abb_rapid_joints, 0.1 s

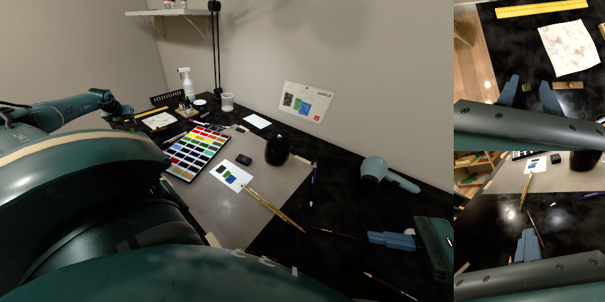R joints 71 47 -86 88 -44 65 -86, 442 -92 73, -27 80 -54, 95 32 0, 0. L joints 91 112 -102 64 -95 47 17, 195 861 86, 28 49 -82, 87 -48 1, 40. Torso joints 289. Base. Head 46 41. Camera 88 60 475, 52 54 -66, 72 -70 0
T_ROB_R: MoveAbsJ [71.2,46.7,-86.1,88.1,-44.0,64.8,-85.9], vmax, fine, tool0;
T_ROB_R: g_MoveTo 0.0;
T_ROB_L: MoveAbsJ [91.2,111.5,-102.0,63.6,-95.0,46.6,17.4], vmax, fine, tool0;
T_ROB_L: g_MoveTo 39.6;
Set_torso [289.1];
Set_base [0.0,0.0,0.0];
Set_head [45.8,41.4];

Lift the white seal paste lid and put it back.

T_ROB_L: MoveAbsJ [87.5,109.8,-103.0,65.4,-101.8,46.1,34.9], vmax, fine, tool0;
Set_base [-0.1,0.2,0.0];
